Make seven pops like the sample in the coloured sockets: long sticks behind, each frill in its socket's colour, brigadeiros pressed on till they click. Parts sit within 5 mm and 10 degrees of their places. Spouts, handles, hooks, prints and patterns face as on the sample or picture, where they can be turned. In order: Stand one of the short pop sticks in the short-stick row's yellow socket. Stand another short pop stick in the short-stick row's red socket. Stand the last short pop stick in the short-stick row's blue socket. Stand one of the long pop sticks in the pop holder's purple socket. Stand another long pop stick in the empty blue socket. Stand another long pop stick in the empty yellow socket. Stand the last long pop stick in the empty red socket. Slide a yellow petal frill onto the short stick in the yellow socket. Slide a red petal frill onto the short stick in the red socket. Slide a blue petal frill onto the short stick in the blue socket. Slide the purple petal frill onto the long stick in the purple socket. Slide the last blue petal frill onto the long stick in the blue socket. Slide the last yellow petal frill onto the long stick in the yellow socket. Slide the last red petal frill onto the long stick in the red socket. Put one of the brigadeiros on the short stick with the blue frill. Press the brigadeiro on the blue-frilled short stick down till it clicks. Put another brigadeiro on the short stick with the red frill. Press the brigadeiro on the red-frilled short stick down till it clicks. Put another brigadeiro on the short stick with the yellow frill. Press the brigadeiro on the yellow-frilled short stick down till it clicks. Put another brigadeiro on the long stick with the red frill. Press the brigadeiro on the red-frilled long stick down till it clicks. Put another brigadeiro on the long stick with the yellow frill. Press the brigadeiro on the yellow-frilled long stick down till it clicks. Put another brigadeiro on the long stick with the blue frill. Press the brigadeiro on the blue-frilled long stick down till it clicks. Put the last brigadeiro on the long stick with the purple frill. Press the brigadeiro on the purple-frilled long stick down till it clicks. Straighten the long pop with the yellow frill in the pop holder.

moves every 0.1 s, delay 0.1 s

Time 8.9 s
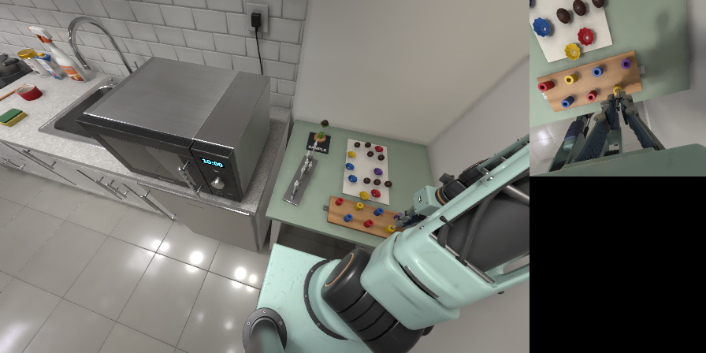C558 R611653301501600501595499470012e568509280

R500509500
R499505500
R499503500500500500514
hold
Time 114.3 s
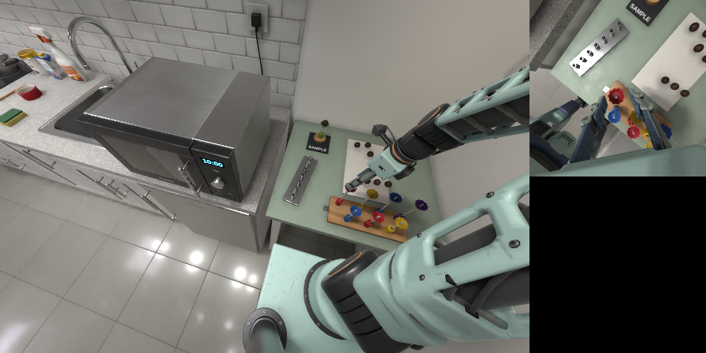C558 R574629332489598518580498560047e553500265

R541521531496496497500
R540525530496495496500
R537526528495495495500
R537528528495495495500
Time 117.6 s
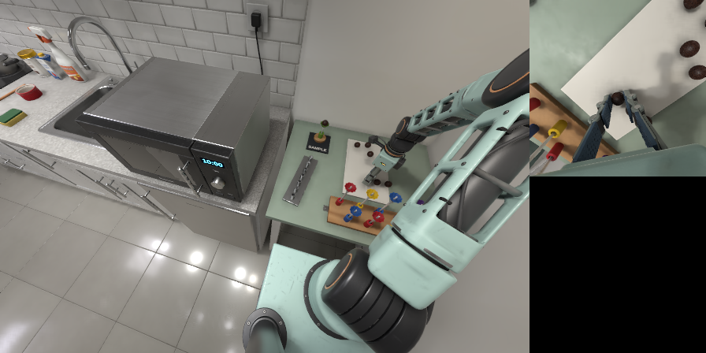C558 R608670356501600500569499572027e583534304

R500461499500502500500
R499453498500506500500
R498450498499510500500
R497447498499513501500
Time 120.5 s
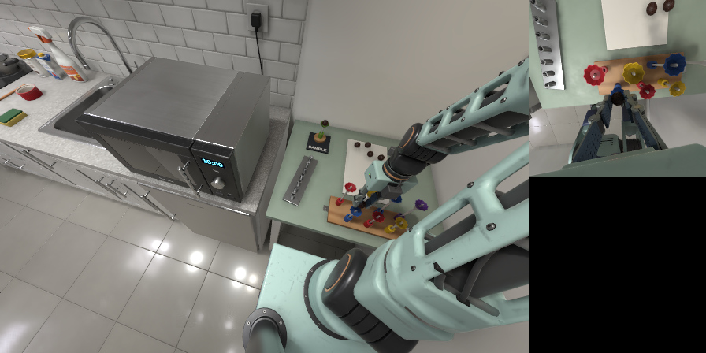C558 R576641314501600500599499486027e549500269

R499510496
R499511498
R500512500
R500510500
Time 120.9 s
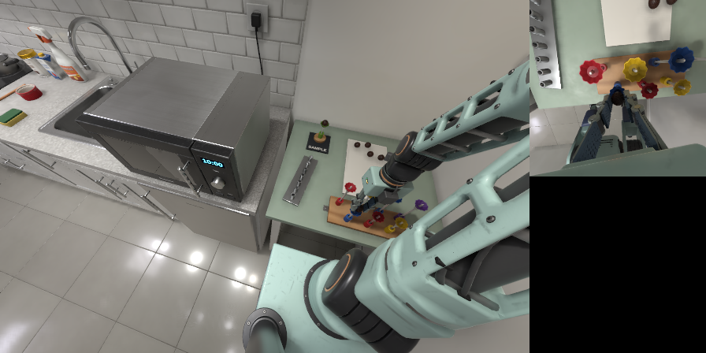C558 R575645313501600500599499486027e551501272

R500508500
R500505500
R500502501500500500510
R500501501500500500508
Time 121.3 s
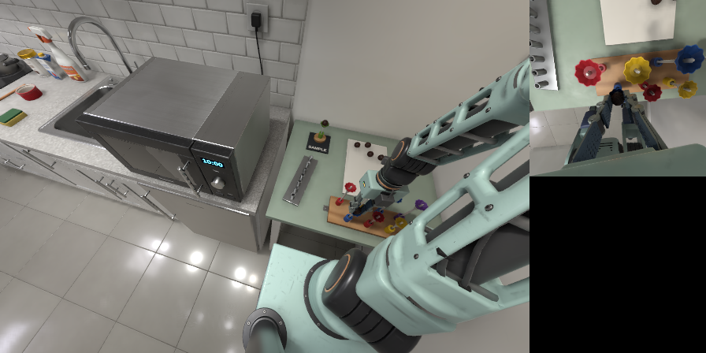C558 R575649313501600500599499486027e554503275

R500500500
hold
R500499500
R500494500
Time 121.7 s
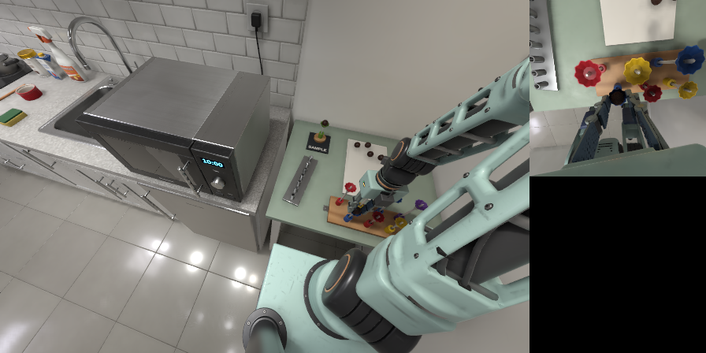C558 R575649313501600500599499486035e554503275

R500489500
R500488499
R500491499
R500495500
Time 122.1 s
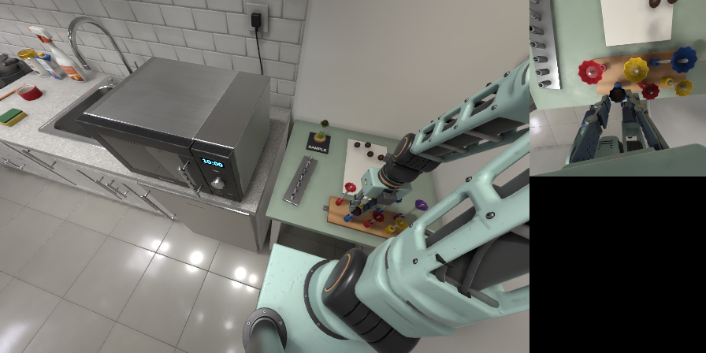C558 R575645313501600500599499486035e551501272

R500498500
hold
R500500500500500500475
hold
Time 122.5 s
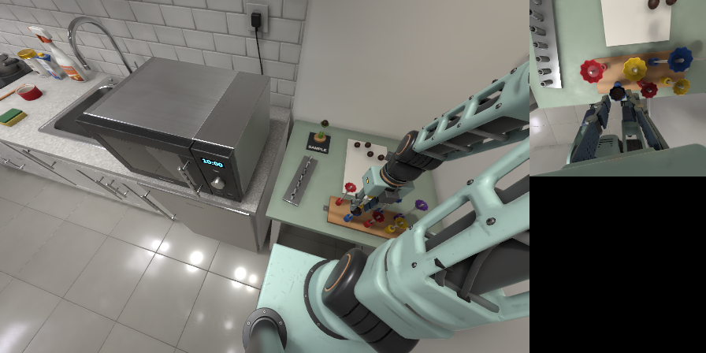C558 R575644313501600500599499486035e550501270

hold
hold
hold
hold
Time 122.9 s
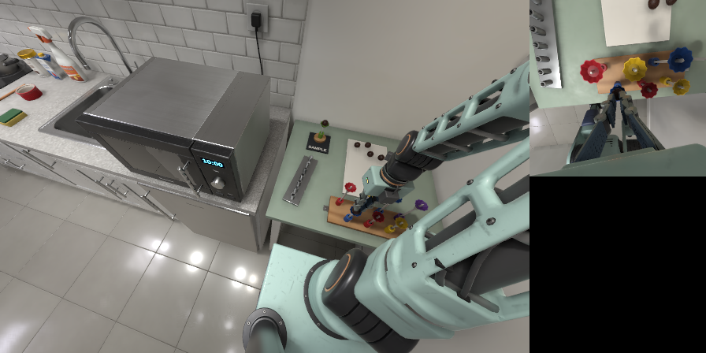C558 R575644313501600500599499486010e550501270

hold
R500503500
R500506500
R500507500
R500507499
R499508499
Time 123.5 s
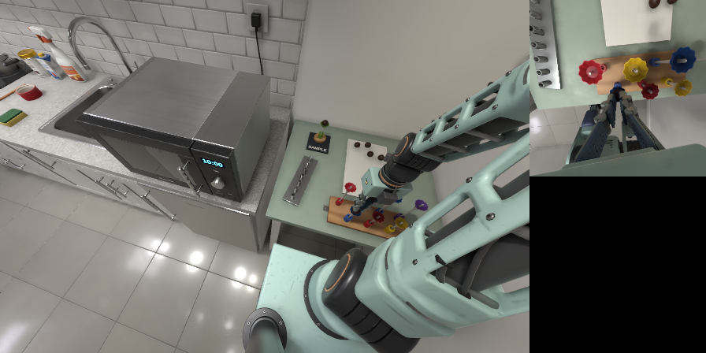C558 R575646313501600500599499486010e552502272

R499508499
hold
hold
R500501499
R500493500
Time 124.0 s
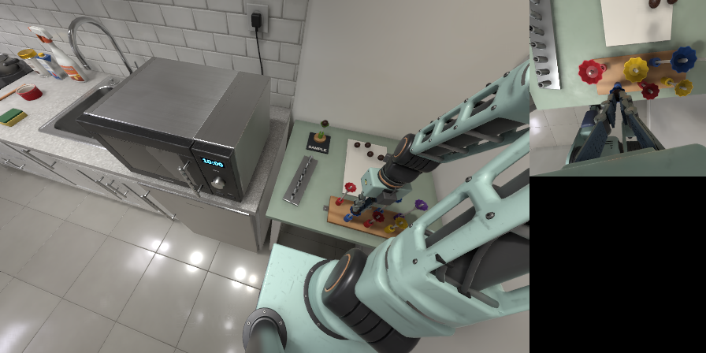C558 R575646313501600500599499486010e552502272

R501478501
R504465503500501500528
R516471516500503500500
R529484529500506500500
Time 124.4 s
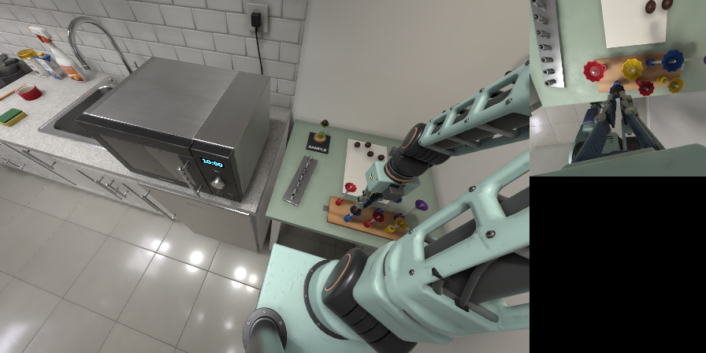C558 R577635314501600500599499485014e547499266

R535495534500511500500
R532499531500515500500
R530500529500517500500
R529502528501518500500
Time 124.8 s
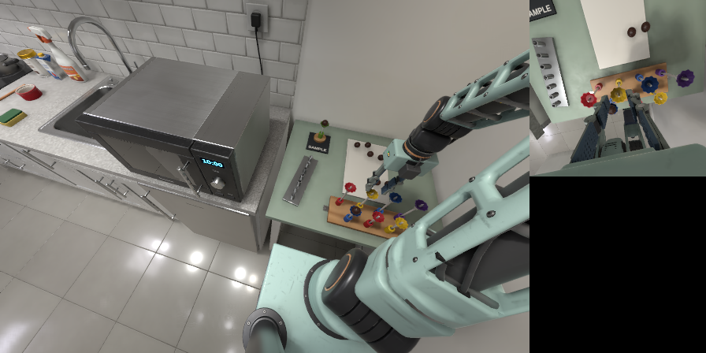C558 R589633326500600500595500470038e554502273

R529504529501518499500
R528505527500517499500
R528509527501518499500
R528514527501518500500
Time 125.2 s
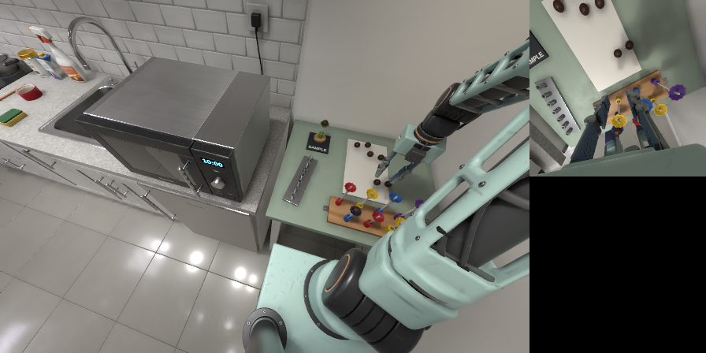C558 R603635340500600500582499443038e564510287

R526520525501518500500
R523525522501518499500
R518530518501518499500
R514533514501517499500
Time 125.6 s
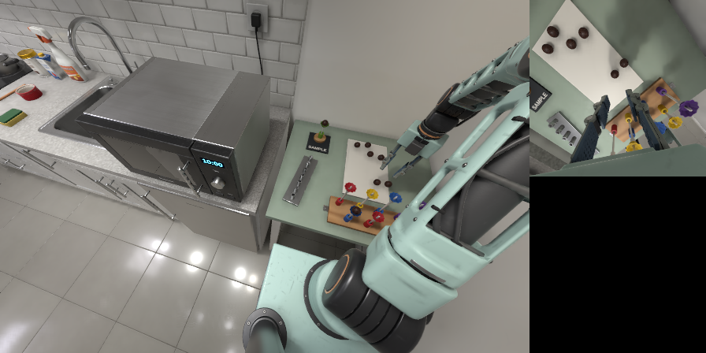C558 R613643349500600500566500425038e570518296

R510537510500515499500
R506536506500512499500
R503528502501507499500
R501517501
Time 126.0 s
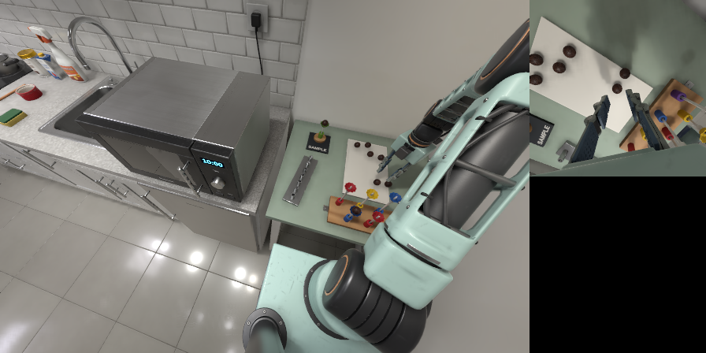C558 R618660354501600500546499411038e575530306

R500508500
R500503500500500500500
hold
hold
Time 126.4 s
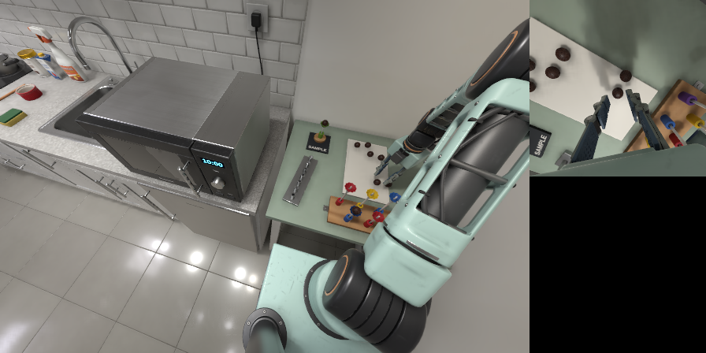C558 R618663354501600500545500411038e576531307

R499503500
R499508500
R499514500
R499516500
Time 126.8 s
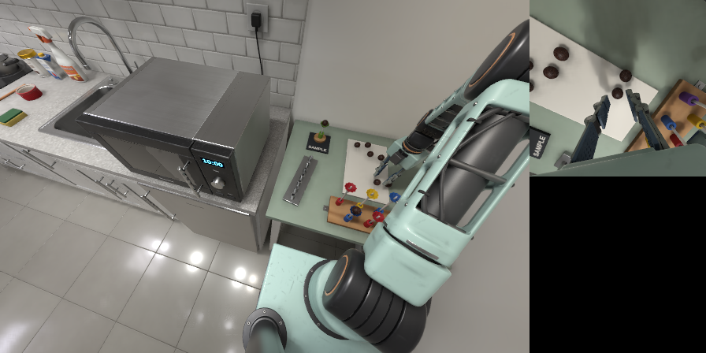C558 R618665354501600500545500411038e576532308

R499515500
R500511500
R501506500501500500500
R500503500
